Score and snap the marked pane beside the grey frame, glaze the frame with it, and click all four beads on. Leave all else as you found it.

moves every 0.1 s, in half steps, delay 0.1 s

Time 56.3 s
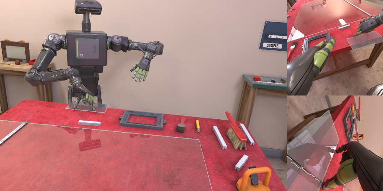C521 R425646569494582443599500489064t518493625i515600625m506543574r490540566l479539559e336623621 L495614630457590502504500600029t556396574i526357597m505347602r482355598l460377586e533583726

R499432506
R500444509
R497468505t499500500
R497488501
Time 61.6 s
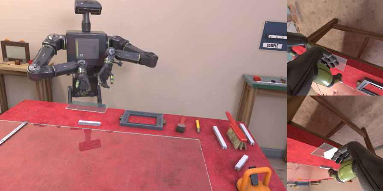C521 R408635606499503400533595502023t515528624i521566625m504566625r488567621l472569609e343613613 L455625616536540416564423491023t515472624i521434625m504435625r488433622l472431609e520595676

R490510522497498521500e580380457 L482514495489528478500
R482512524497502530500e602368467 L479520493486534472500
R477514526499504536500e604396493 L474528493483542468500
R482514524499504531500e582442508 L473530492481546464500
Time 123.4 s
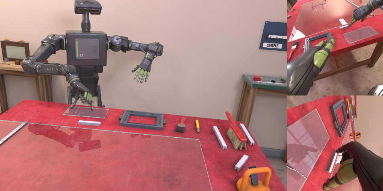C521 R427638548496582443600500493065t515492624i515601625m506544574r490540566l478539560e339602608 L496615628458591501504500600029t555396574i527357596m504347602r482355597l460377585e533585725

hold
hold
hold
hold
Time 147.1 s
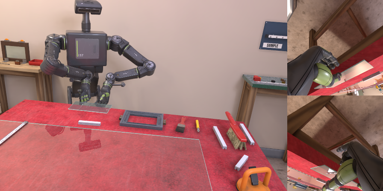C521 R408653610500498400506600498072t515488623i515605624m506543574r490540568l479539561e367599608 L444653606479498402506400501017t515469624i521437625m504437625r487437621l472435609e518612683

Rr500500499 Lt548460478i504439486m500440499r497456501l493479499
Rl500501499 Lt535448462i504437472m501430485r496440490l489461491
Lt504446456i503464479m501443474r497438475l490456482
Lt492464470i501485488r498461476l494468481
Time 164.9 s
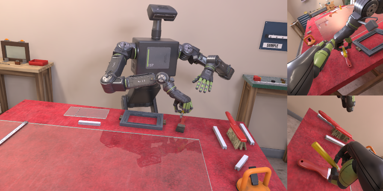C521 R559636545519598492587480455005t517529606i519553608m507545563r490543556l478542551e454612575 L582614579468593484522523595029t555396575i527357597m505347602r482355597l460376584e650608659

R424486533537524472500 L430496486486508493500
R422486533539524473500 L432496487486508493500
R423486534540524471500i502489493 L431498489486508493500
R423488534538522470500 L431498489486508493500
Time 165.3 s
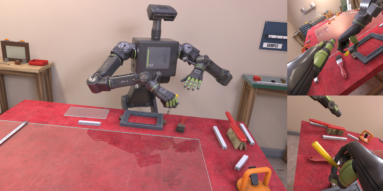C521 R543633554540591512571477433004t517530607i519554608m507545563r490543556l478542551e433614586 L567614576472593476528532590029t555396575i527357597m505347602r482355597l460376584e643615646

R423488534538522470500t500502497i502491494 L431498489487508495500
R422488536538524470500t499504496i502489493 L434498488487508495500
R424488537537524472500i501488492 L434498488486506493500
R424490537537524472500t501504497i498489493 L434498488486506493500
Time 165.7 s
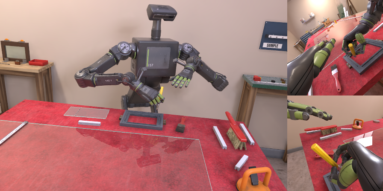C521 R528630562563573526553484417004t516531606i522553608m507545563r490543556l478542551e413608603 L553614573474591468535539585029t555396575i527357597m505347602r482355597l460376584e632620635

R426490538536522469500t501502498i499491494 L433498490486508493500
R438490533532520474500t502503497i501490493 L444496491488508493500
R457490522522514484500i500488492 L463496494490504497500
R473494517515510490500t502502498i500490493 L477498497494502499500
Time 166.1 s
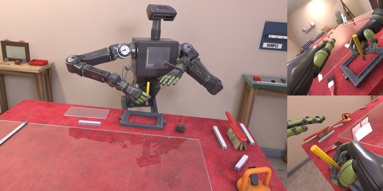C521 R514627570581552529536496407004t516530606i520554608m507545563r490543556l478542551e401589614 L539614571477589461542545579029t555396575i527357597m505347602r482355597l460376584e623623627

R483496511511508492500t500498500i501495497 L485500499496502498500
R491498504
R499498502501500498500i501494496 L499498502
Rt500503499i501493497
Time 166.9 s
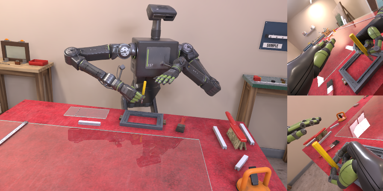C521 R511626572584546529533500405005t517528607i519553608m507545562r490543556l478542551e399584616 L536614570478588459543547578029t555396575i527357597m505347602r482355597l460376584e621623625

L504500500
L506500501
hold
hold
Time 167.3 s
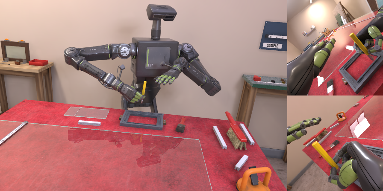C521 R511626572584546529533500405005t517528607i519553608m507545562r490543556l478542551e399584616 L537614570478588459543547578029t555396575i527357597m505347602r482355597l460376584e621623626

hold
B500498498
B500490490
B500479480
B500468469
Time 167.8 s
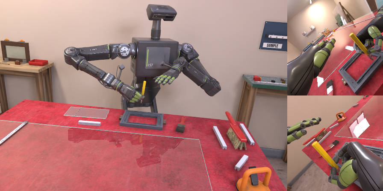C521 R507626572584546527531500405005t517528607i519553608m507545563r490543556l478542551e394584619 L533614570476588459544547577029t555396575i527357597m505347602r482355597l460376584e616623622

B499458461
B498450454
B497446450
B497444447
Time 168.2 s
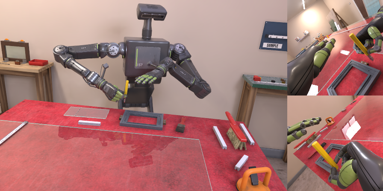C521 R481626569587546518521500402005t517528607i519553608m507545563r490543556l478542551e376585628 L507614565473588462552547572029t555396575i527357597m505347602r482355597l460376584e597623610

B497444447
Rt499502498i501492495 B497447449
B498452454
B499458461
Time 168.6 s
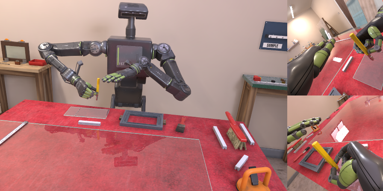C521 R437626574589545503503500400005t517528607i519553608m507545562r490543556l478542551e342584652 L461614565467589468564546561029t555396575i527357597m505347602r482355597l460376584e556623591

B499467469
B499477478
B500489489
hold
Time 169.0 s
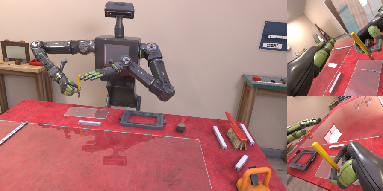C521 R416626579589545495495500400006t517528607i519553608m507545562r490543556l478542551e331584662 L440614567464589471569546556029t555396575i527357597m505347602r482355597l460376584e541623587

hold
hold
hold
hold
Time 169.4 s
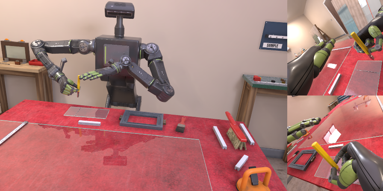C521 R418626578589546495495500400006t517528607i519553608m507545562r490543556l478542551e331584661 L442614567464588471568547556029t555396575i527357597m505347602r482355597l460376584e541623587

hold
hold
hold
R500532502 L498532504
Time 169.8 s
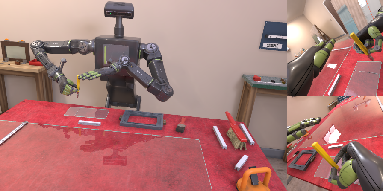C521 R417626578589546495495500400006t517528607i519553608m507545562r490543556l478542551e331584662 L441614567464588471569547556029t555396575i527357597m505347602r482355597l460376584e540623587

R498564504 L493562505500502502500
R498550504 L495548506
Rt500503498i502491494 L500516504
Rt500502498i502492495
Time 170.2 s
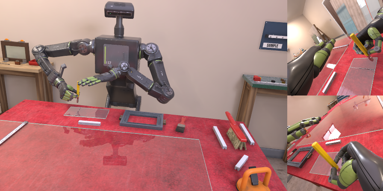C521 R417635579589545495495500400006t517528607i519553608m507545562r490543556l478542551e333593664 L439623568463588471569547555029t555396575i527357597m505347602r482355597l460376584e542628592

hold
L502498500
Rt500502499i498494496
hold
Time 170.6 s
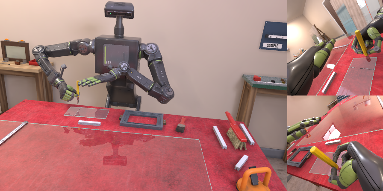C521 R417635579589545495495500400005t516528607i523552608m507545562r490543556l478542551e332593663 L440623568463588471569547555029t555396575i527357597m505347602r482355597l460376584e542628592

R504496500 L500496500
hold
hold
R502498500
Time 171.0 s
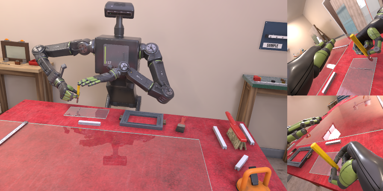C521 R417635579589546495495500400006t516528607i519553608m507545562r490543556l478542551e332593663 L439623568463588471569547555029t555396575i527357597m505347602r482355597l460376584e542628592

hold
Le505488490
Le516466477
Le521452470
Le521446470
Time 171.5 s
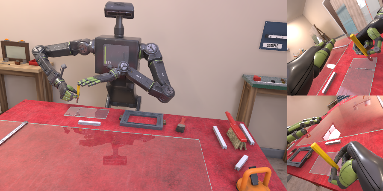C521 R417635579589545495495500400006t516528607i519553608m507545562r490543556l478542551e332593663 L439623568463588471569547555029t555396575i527357597m505347602r482355597l460376584e545622588

L502500500e519444470
Le512454475
hold
hold
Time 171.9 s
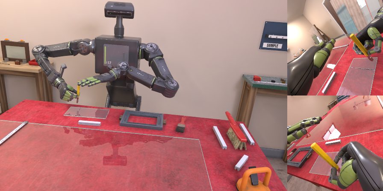C521 R417635579589545495495500400006t516528607i519553608m507545562r490543556l478542551e332593663 L439623568463588471569547555029t555396575i527357597m505347602r482355597l460376584e547614583

hold
hold
R506500482500496498500 L483500488500506500500
R508502461500490496500e514554475 L463502472500514500500
R510504439501486494500 L440504456500522500500
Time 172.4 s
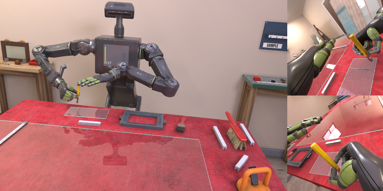C521 R417635576590544497497500400006t516528607i519553608m507545562r490543556l478542551e334599661 L436623566462588472571547553029t555396575i527357597m505347602r482355597l460376584e545612581

R513504425503484494500 L425504447500528500500e455464466
R516506421503482492500 L417504444500530500500e445456463
R516504421501482492500t500503498i502491494 L421504444498528502500e443456466
R515506429501482494500t500502499i501492495 L440512456498522502500
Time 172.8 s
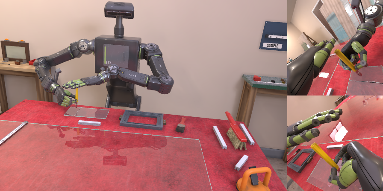C521 R418636562591540507508501400006t516528607i519553608m507545562r490543556l478542551e340613651 L421624557459589479580546540029t555396575i527357597m505347602r482355597l460376584e537606576

R512508441500484496500t500503498i502491494 L461522472500516502500
R507508467500492498500t500504498 L481522488
R505510492t500503498 L496518498
Rt500502499i502492495 L502510504
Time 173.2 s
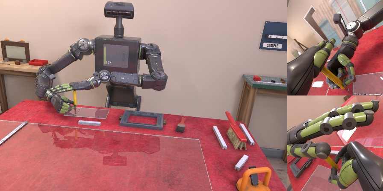C521 R420638550592535518519501402005t517529607i519553608m507545562r490543556l478542551e349623637 L411629550456588485583547529029t555396575i527357597m505347602r482355597l460376584e529602573

hold
R500498500
hold
hold
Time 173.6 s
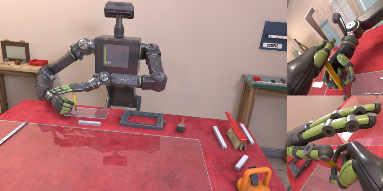C521 R420639550592536517518501402005t516528608i523552608m507545562r490543556l478542551e349623637 L411630550456588484583547529029t555396575i527357597m505347602r482355597l460376584e529603573

R502494502 L502494502
R502490502 L502488502
R502484502t502502498 L502476502
R502480502 L502466502
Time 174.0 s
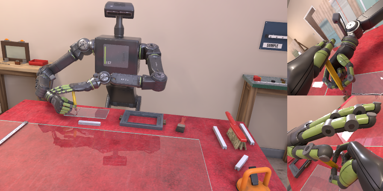C521 R420639550592536517518501402005t516528608i523552608m507545562r490543556l478542551e349622637 L411629550456588484583547530029t555396575i527357597m505347602r482355597l460376584e529602573

R502476502 L502458500
R502472502 L506456503
R502474500 L525468514500494500500
R502478500 L548486527500486500500
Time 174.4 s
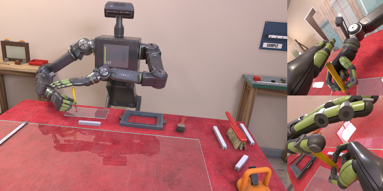C521 R420633550592536517518501402005t517528607i523552608m507545562r490543556l478542551e347620637 L412620550456588484583547530029t555396575i527357597m505347602r482355597l460376584e530598572

R504486502 L573492539500478500500
L590492551500472500500
R502498502 L597492556500468500500
Rt503502498 L595492553500470500500e561520532
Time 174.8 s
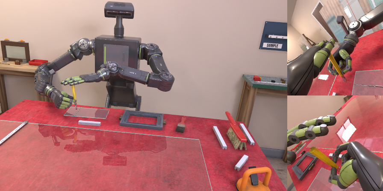C521 R420631550592536517518501402005t517528607i523552608m507545562r490543556l478542551e347619637 L428619559459588476576547544029t555396575i527357597m505347602r482355597l460376584e544606578

L578492544500474500500e548508525
L559494534500482498500
L532498519500490498500
hold
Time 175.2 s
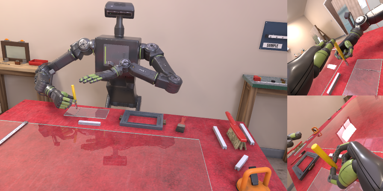C521 R420631550592536517518501402005t519528607i523552608m507545562r490543556l478542551e347619637 L443618566463588470568548556029t555396575i527357597m505347602r482355597l460376584e551607581

hold
hold
L502498502
hold
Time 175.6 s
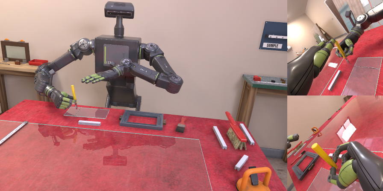C521 R420631550592536517518501402005t519528607i523552608m507545562r490543556l478542551e347620636 L444618567464588469567547557029t555396575i527357597m505347602r482355597l460376584e552607582

L502498504
R502496504 L502498504
hold
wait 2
R486490501497500512500
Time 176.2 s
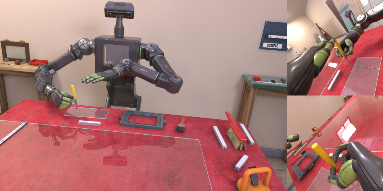C521 R420631550592536517518501402005t519528607i523552608m507545562r490543556l478542551e347619637 L444618567464588469567547557029t555396575i527357597m505347602r482355597l460376584e552608582

R470482501494500525500
R455478504492500537500t501504498
R447478505489498547500t501503498i498494496
R443482505489498553500i498493496
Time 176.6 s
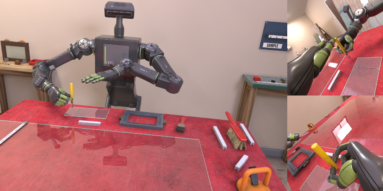C521 R412629551582555516518501402005t519528608i523552608m507545562r490543556l478542551e341609637 L444618567464588470567547557029t555396575i527357597m505347602r482355597l460376584e552608582

R443490503489500553500i498494496 L504498502
R443494503489500551500
R445498505489500551500
R445504505487500553500
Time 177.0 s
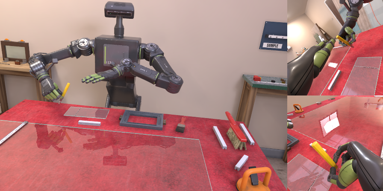C521 R398629551554584511518501402005t520528608i521552608m507545562r490543556l478542551e337599638 L444618567464588469567547557029t555396575i527357597m505347602r482355597l460376584e552608582

R445508505487500553500
R447514505489498553500t499503497
R447518503489498553500
R447524505489500553500
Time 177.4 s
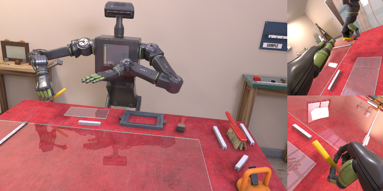C521 R384632552517599504518500402005t520528607i521552608m507545562r490543556l478542551e335595640 L444618567464588470567547557029t555396575i527357597m505347602r482355597l460376584e552608582

R445528505487500551500
R445534505489500551500
R447538505489500553500
R451548503489500551500i500493496
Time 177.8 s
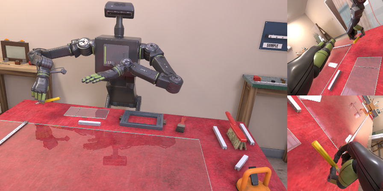C521 R372638553483598497518500402005t519528607i521552608m507545562r490543556l478542551e335595641 L444618567464588469567547557029t555396575i527357597m505347602r482355597l460376584e552608582

R455554504490500545500t499504497i500492495
R472548503493498527500t499503498i500493496
R490536503497498512500t499502498e502508502
R500524502i501494496e502504498
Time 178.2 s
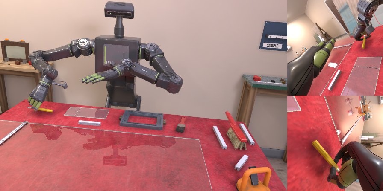C521 R361650553453588492518500402005t519528607i519553608m507545562r490543556l478542551e336599642 L444618567464588470567547557029t555396575i527357597m505347602r482355597l460376584e552607582

R502516502
R502508502t499503498
Ri501493496
Rt500504498i502491495
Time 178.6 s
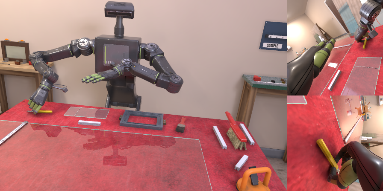C521 R361652553452587491518500402006t519528606i519553608m507545562r490543556l478542551e336599642 L445618567464588469567547557029t555396575i527357597m505347602r482355597l460376584e552607582

Rt500505498i502490495
R502498500500500500500t499506497i502489494
Ri502490494
R500500500i502489493
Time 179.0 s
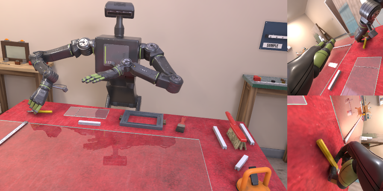C521 R361652553452587491518500402004t519530607i520554609m507545562r490543556l478542551e336599642 L444618567464588469567547557029t555396575i527357597m505347602r482355597l460376584e552607582

hold
hold
R502498502
hold
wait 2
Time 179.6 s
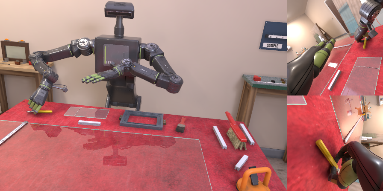C521 R361652553452587491518500402004t518530607i519554609m507545562r490543556l478542551e336599642 L444618567464588470567547557029t555396575i527357597m505347602r482355597l460376584e552607582

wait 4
Rt499504497i502490494
Rt500502499i501496498
Rt500499500i501500500
Rt500497500i500503500
Rt500495500i500504499
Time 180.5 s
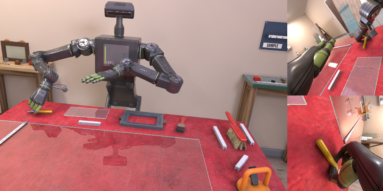C521 R361652553452587491518500402006t518529608i519555609m507545562r490543556l478542551e336599642 L444618567464588469567547557029t555396575i527357597m505347602r482355597l460376584e552607582

Rt499491499i498514499m500499504r500498504l500499503
Rt499491499i498514499m500499506
Rt498493499i498508500m500500507r500498507l501498506 L502498502
Rt499502500m500500506r500500504l501499503
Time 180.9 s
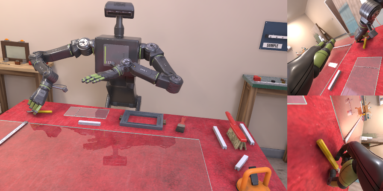C521 R361652553452587491518500402021t517520607i517568608m507544567r490541559l478541553e336599642 L444618567464588470567547557029t555396575i527357597m505347602r482355597l460376584e552607582

Rt500507500i500499500m500500505r500500504l500500503
Ri500499500m500500504r500500502l500500502
Rr500500502
R502494502r500500502
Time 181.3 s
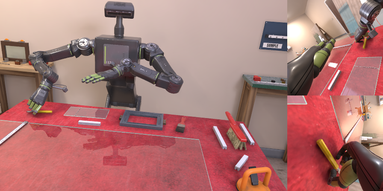C521 R361652553452587491518500402017t517524607i517568608m507544573r490541564l478540557e336599642 L444618567464588469567547557029t555396575i527357597m505347602r482355597l460376584e552607582

R502474502l501500501
R502448500t500496500i500505500r500499501
R502448502500494498500t499495500i499505500
R504466504503486494500l500499501
